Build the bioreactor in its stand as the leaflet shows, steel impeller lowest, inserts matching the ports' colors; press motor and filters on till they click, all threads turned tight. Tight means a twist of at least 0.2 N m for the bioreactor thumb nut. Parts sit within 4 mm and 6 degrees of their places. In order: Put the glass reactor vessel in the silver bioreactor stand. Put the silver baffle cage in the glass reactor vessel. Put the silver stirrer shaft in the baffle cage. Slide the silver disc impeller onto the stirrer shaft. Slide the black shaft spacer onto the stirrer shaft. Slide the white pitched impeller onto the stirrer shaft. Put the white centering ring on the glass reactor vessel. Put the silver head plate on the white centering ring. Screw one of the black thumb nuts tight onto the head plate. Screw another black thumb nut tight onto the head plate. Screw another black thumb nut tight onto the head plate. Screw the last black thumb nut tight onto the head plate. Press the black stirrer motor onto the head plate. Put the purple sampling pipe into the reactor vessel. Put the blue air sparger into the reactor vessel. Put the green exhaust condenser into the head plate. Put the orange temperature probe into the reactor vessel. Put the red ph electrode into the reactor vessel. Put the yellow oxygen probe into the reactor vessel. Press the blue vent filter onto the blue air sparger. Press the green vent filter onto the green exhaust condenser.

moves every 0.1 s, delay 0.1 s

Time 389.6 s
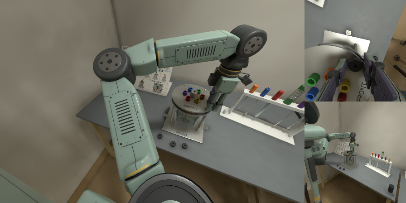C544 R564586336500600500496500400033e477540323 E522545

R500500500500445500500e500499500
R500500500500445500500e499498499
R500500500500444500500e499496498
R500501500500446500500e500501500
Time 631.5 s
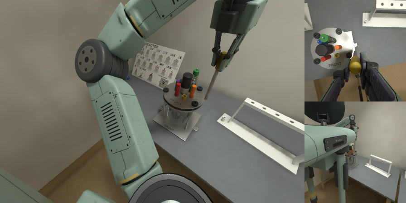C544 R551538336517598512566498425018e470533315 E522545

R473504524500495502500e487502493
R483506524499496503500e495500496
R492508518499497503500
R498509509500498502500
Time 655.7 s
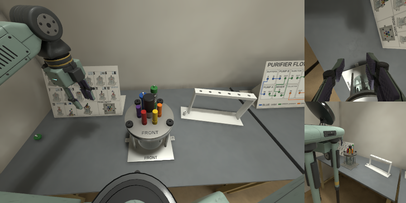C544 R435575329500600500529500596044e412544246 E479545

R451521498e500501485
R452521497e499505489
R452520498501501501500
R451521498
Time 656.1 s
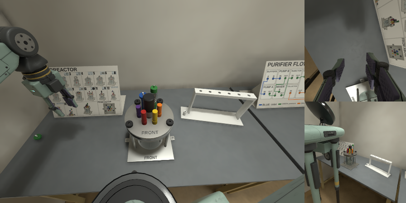C544 R411585328500600500529500596044e411548241 E479545

R452521498
R452521498
R452521498
R451521498
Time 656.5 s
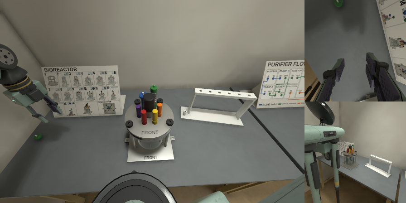C544 R390594326500600500530499595044e409554240 E479545

R452521499
R453522499500501501500
R453524498
R454526499
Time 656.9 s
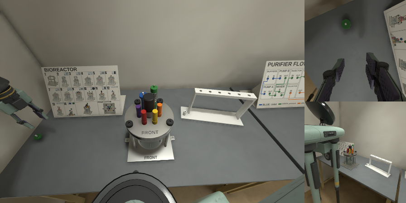C544 R369604325501600500531500595044e407559245 E479545

R460527500
R468526500
R479523500
R490517501
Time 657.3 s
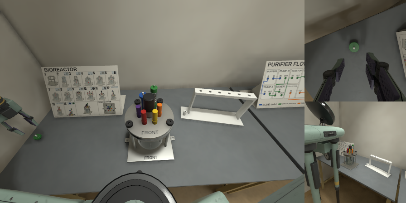C544 R352615324501600500531500595044e407565253 E479545

R497510502
hold
hold
hold
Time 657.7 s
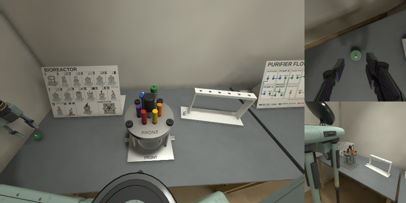C544 R349621324500600500531500595044e406568255 E479545

R500500500
R500502500
R500504500
R501509500
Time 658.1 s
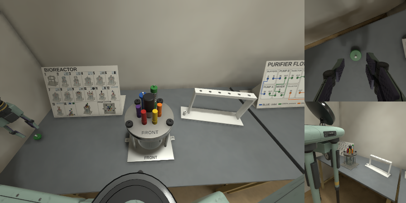C544 R349621324500600500531500595044e406568255 E479545

R501515500500501500500
R501520500
R501521500
R500519500
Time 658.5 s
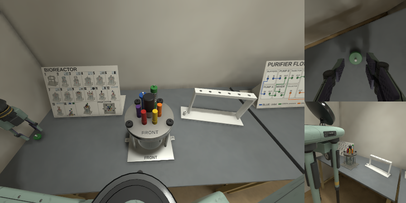C544 R349628324500600500532500595044e406571254 E479545

R500517501
R500513501
R500509500
R500506500
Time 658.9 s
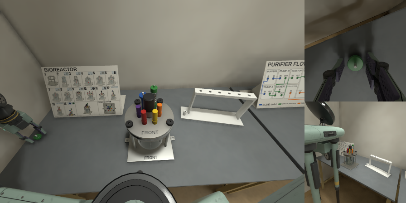C544 R349634324500600500532500595044e406575254 E479545

hold
hold
R500500500500500500460
R500500499500500500460
R500500500500500500460
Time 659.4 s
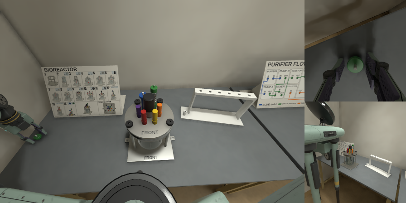C544 R349636324500600500532500595044e406575253 E479545

R500500500500500500460
hold
hold
hold
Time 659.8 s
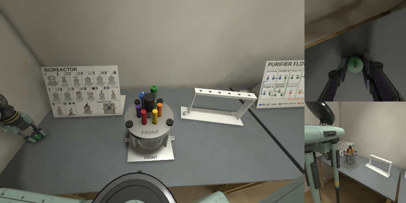C544 R349636324500600500532500595030e406575253 E479545

hold
hold
hold
R500494500
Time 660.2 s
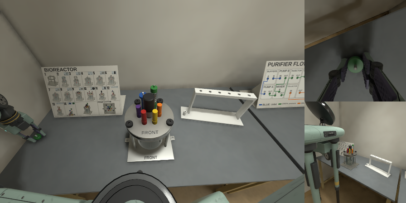C544 R349636324500600500532500595029e406575253 E479545

R501488500
R506480500
R512473501
R524468501
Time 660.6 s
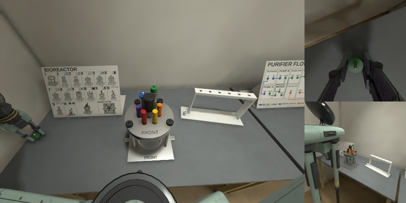C544 R350631324500600500532500595029e406573252 E479545

R535468501
R542468502
R545470503e502488485
R547473502500499498500
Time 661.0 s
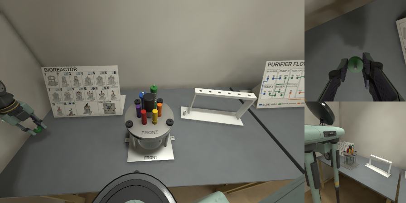C544 R361619325499600501532500595029e406565245 E479545

R546474502
R547474502
R547474503
R549474503
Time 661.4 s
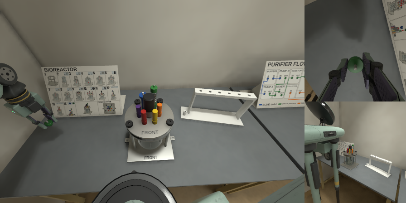C544 R384605326499600501531499595029e408560240 E479545

R549474502
R549474503
R547474503499499499500
R548474503
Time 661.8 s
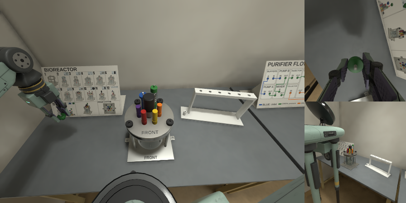C544 R405594327499600501531499595029e409553239 E479545

R548474503
R547474503e505484510
R547474502e505485512
R548474503500500499500
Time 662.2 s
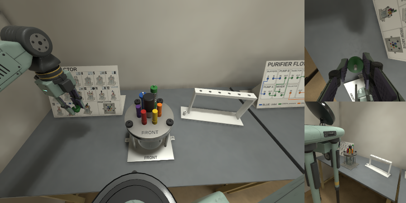C544 R423584328499600500530500595029e412544242 E479545

R548474503
R549474503
R548474503
R548474503e509486523
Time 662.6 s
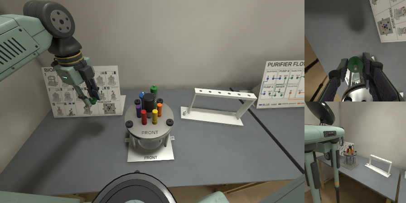C544 R446571329499600500530500595029e416535248 E479545

R548474503500499499500e508491529
R547474503e511488529
R547474503e512490532
R548474502501500499500e513491532
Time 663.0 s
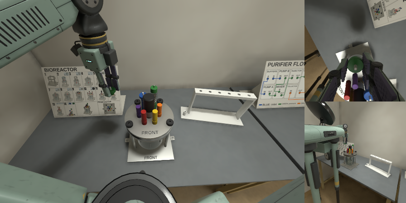C544 R467560331500600500529500596029e421529259 E479545

R547477502502500497500e512496533
R548477502503500495500e513496531
R547480502503500495500e514499532
R541487502501500498500e518495529
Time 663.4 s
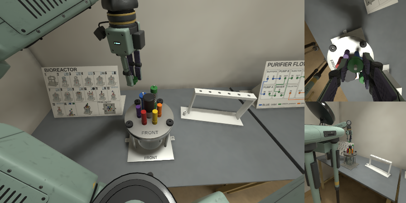C544 R488549332503600503529496596029e426526273 E479545

R533496502498500502500e520491525
R522503502497500503500e516494519
R510506501498500503500e508499511
R502505500
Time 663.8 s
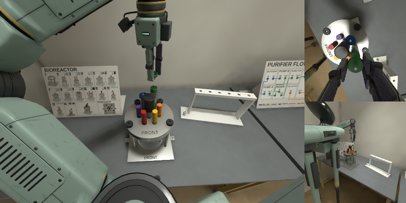C544 R502546333502600502529498596029e434523284 E479545

hold
hold
hold
R500501500
R500503500499500500500
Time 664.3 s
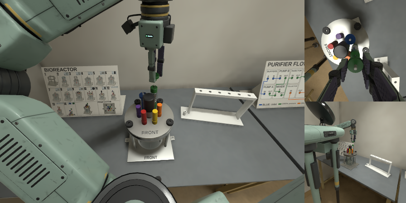C544 R503548333500600501529499596029e435523285 E479545

R500504501
R500505501499500500500
R499505500
R499505500
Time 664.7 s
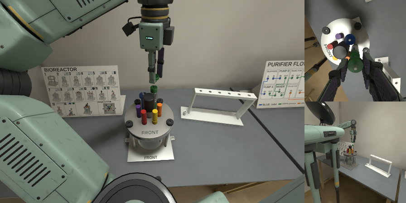C544 R503549333500600500529500596029e435524286 E479545

R500505500
R500505500
R500505500
R500505500
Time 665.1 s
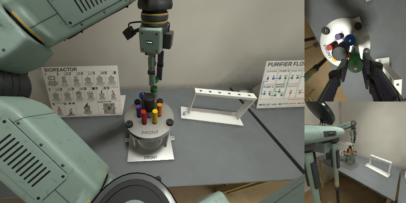C544 R503551333500600500529500596029e434525286 E479545

R500505500
R500505500
R500505500
R500505500
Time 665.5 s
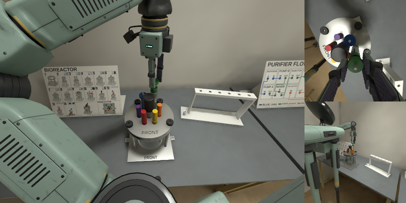C544 R503554333500600500529500596029e433525286 E479545

R500505500
R500505500
R500507500
R500509501
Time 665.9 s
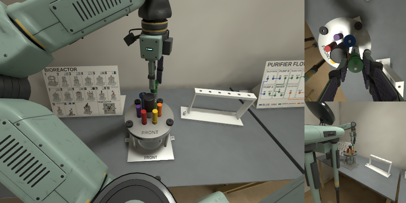C544 R503555333500600500529500596029e433526286 E479545

R500509501
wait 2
R500507501
R500505501
R500503500
R500501500
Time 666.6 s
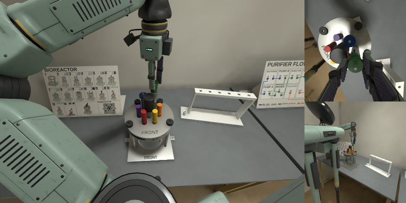C544 R503555333500600500529500596029e433526286 E479545

hold
hold
R501501500500500500510
R501501500500500500509
hold
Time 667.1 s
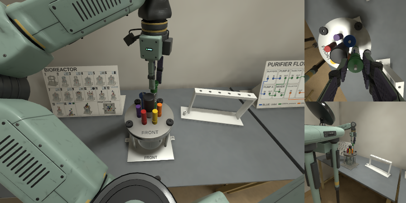C544 R503555333500600500529500596030e433526285 E479545

hold
R500497500
R500493500
R500486500
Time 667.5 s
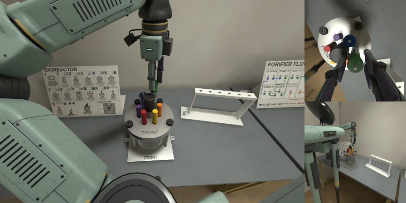C544 R503555333500600500529500596038e433526285 E479545

R500477500e506494503
R500472497501500498532e503496500
R500474492503500494500
R499477481505500491500
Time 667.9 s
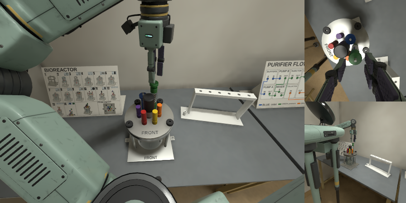C544 R503546332502600501529499596039e435524286 E479545

R497480469506500489500
R497485459504500491500
R496489454501500495500e483509477
R496494453498500500500e491502480
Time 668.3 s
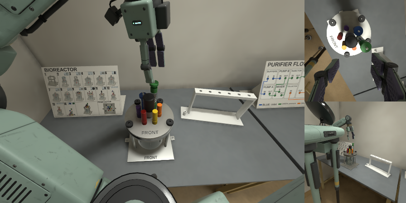C544 R502537320516598509528487595069e428526276 E479545

R495499454495500507500e499493482
R496504460493500510500e503489486
R497510470494500510500e503492491
R497514481495500508500
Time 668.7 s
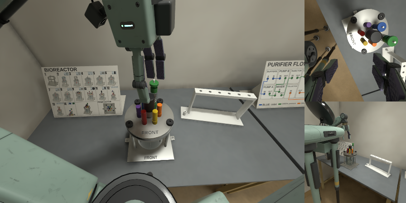C544 R501536301509599505528493596070e426525268 E479545

R498513491496500505500
R500509497498500503500
R500504500
hold
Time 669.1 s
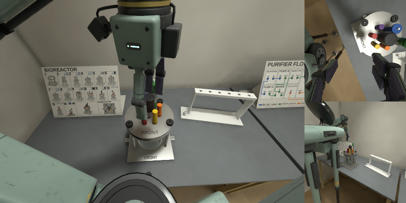C544 R500541295501600500529500596070e426524266 E479545

hold
hold
hold
hold
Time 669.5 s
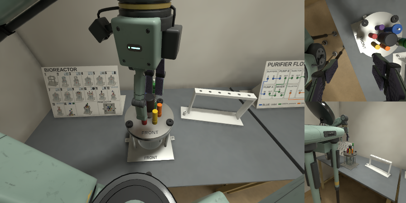C544 R500541296500600500528500596070e426524266 E479545

hold
hold
hold
hold
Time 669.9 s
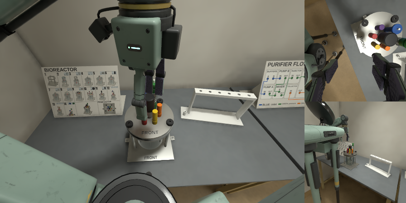C544 R500541296501600500528500596070e426524266 E479545

hold
hold
hold
hold
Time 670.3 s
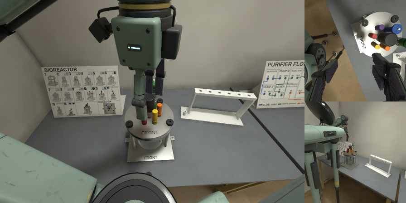C544 R500541296501600500528500596070e426524266 E479545

done
